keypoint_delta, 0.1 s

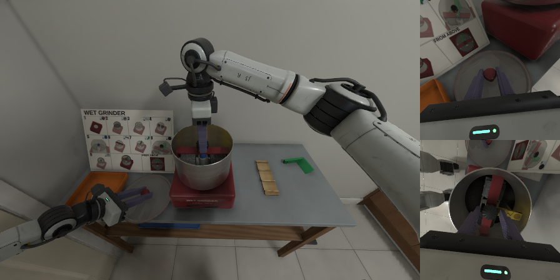R -25 324 352, 0 100 0, -8 0 100, 54. L -267 551 291, 46 63 63, 81 0 -59, 33. Base. Camera 580, 0 66 75, 100 0 0

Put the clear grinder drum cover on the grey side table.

R499506500498500500502500500 L500501500529501478469500521 B500500500
